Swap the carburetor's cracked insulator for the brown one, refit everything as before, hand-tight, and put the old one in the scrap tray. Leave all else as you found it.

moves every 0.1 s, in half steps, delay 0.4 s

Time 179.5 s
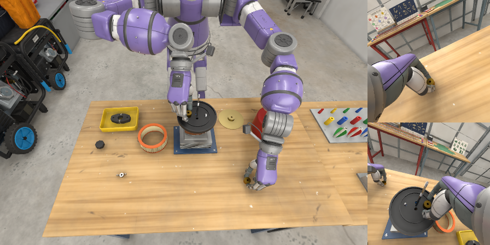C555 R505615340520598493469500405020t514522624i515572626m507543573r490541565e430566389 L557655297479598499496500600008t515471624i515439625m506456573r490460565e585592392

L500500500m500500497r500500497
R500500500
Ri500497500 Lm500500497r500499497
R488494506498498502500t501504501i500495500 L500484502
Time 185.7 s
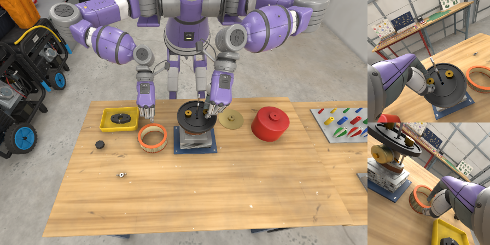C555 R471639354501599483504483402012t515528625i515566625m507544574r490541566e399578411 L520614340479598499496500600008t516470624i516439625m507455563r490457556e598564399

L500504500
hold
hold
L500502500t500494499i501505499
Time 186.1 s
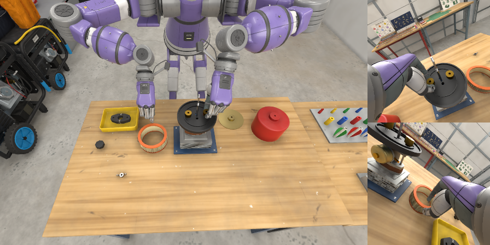C555 R471640354501599483504483402012t515528625i515566625m507544574r490541566e399578411 L520614340478598499496500600008t516470624i516439625m507455563r490457556e598564399

Lt499500500i500501500
Lt500501500i500499500
Lt500502500i500498500
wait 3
Li500498500m500502503r500502504
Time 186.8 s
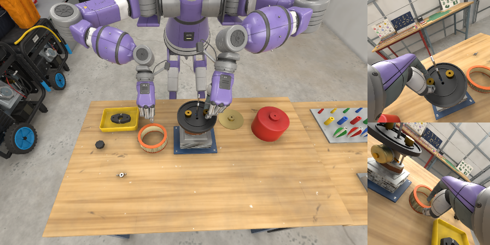C555 R471640354501599483504483402012t515528625i515566625m507544574r490541566e399578411 L521615340478598499496500600011t516472624i516438625m507455563r490457556e598565399

L508498500i499497500m500501503r500501505
L526498504t499500500m500501507r500501505
L530498512500500498500r500501506
L520498526
L496498526m500500502r500501504
L472500512m499500502
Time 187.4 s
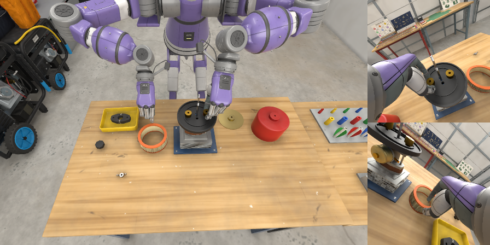C555 R471640354501599483504483402012t515528625i515566625m507544574r490541566e399578411 L521615340478598499496500600012t516473624i516435625m507456565r490458559e598565400

L456502500e466490478
L446500500m500500502
L452502488m500500502
L474502458i502510498m500500502
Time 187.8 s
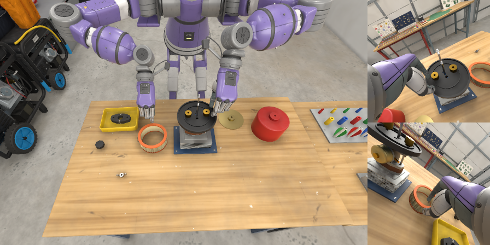C555 R471640354501599483504483402012t515528625i515566625m507544574r490541566e399578411 L525614344479598498496501600013t515473624i515434625m507456570r490459565e602565402

L506500450i501505499
L532500472i500501500
L546500494
L554500500e538500524
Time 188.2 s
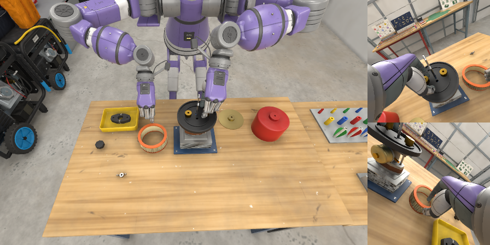C555 R470640354501599483504483402012t515528625i515566625m507544574r490541566e399578411 L516614343480598499496500600014t515473624i514431626m506457573r490460566e595563398

L548500514t492495499e538496526
L528500540t491490498e536496526
L494500550t497494499e516498512
L468500528t501499500e488496492
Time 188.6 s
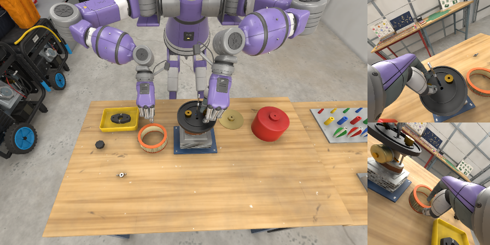C555 R470640354501599483504483402012t515528625i515566625m507544574r490541566e399578411 L519614337479598499496500600017t522477625i515434625m506457574r490460566e596565398

L454500506e466492478
L448500500i500501500
L450502488i501506499
L474500460i502510498
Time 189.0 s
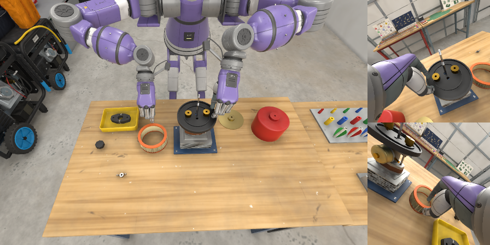C555 R471640354501599483504483402012t515528625i515566625m507544574r490541566e399578411 L525615343479598498496501600012t513472624i515434625m506457574r490460566e602565402

L506500450i501505499
L532502472i500501500
L546500494
L554500500i500499501e538500524
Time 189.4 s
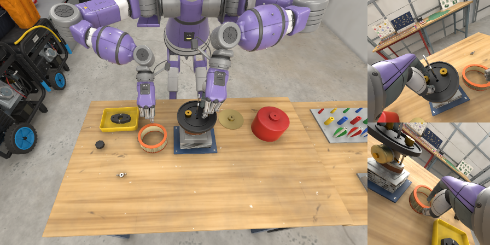C555 R471640354501599483504483402012t515528625i515566625m507544574r490541566e399578411 L516615343480598499496500600014t515472624i514431626m506457574r490460566e595564398

L548500512t492496499i500499500e538496526
L528500540t491490498e532494524
L494502548t496494499
L470500528t500499500
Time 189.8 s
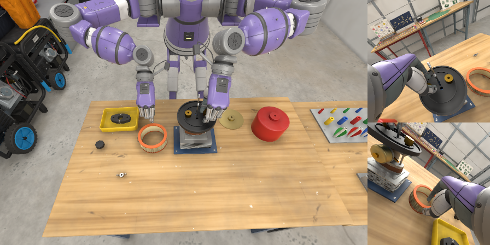C555 R470640354501599483504483402012t515528625i515566625m507544574r490541566e399578411 L519615337479598499496500600016t522476625i515434625m506457574r490460566e596565398

L454500506
L448500500t502501500
L452502488i501506499
L474500460t501501500i501510499
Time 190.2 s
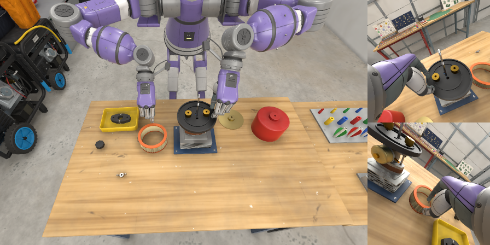C555 R471640354501599483504483402012t515528625i515566625m507544574r490541566e399578411 L525615343479598498496501600012t513472624i516434625m506457574r490460566e602564402

L506500450i500505500e486500492
L532500472i500501500
L546500494i500499500
L552500500t496498500
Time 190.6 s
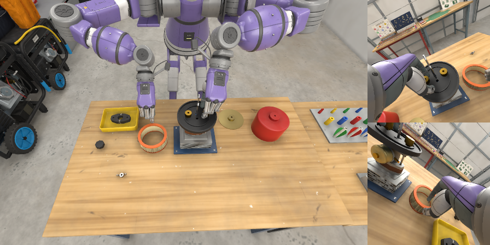C555 R471640354501599483504483402012t515528625i515566625m507544574r490541566e399578411 L516615343479598499496500600014t515472624i515430626m506457574r490460566e595564398

L546500512t492494499
L528500540t491489498
L496500550t497494499
L468500530t501499500e490490494
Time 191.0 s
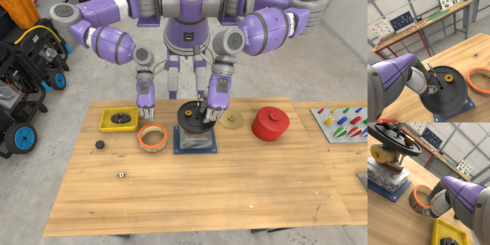C555 R470640354501599483504483402012t515528625i515566625m507544574r490541566e399578411 L518615337479598499496500600015t520476625i515435625m506457574r490460566e596565398

L454500506t502501500
L446500498
L452502488t501501500i501507499
L474500460i501510499
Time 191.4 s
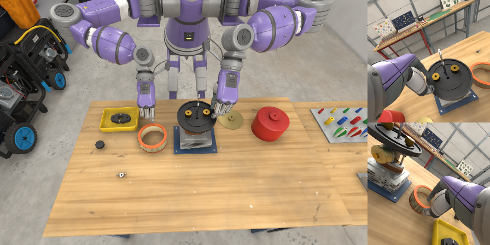C555 R471640354501599483504483402012t515528625i515566625m507544574r490541566e399578411 L525615343479598498496501600011t513471624i515434625m506456574r490460566e602565402

L508500450i500504500
L532502472i500501500
L546502494i500499500e532498520
Re498494500 L552500500t496498500
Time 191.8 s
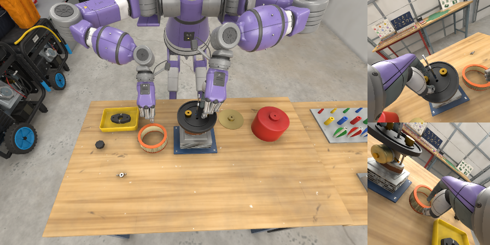C555 R471640354501599483504483402012t515528625i515566625m507544574r490541566e399578411 L516615343480598499496500600013t515472624i515431626m506457574r490460566e595564398

L548500512t491495499
L528500540t490490499
L496504550
L468500530t501499500
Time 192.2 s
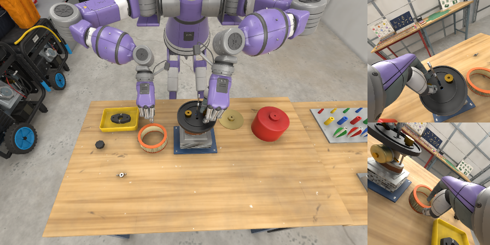C555 R470640354501599483504483402012t515528625i515566625m507544574r490541566e399578411 L519615337479598499496500600016t522477625i515435625m506457574r490460566e596565398

L454500506
L448500500t502502500
L450502488i501506499
L474500460i501510499e466498480
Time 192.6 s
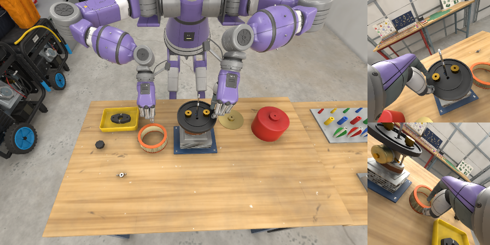C555 R471640354501599483504483402012t515528625i515566625m507544574r490541566e399577410 L525615343479598498496501600011t513471624i515434625m506457574r490460566e602565402

L506498450
L532500470i500501500
L546502494i500499500
L554500500
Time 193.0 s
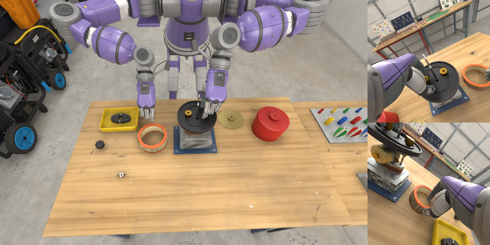C555 R471640354501599483504483402012t515528625i515566625m507544574r490541566e399577410 L516615343479598499496500600014t515472624i515430626m506457574r490460566e595564398

L548500514t491495499
L528502540t490490498
L494502548t496494499e514492512
L468500528t501499500e488486494
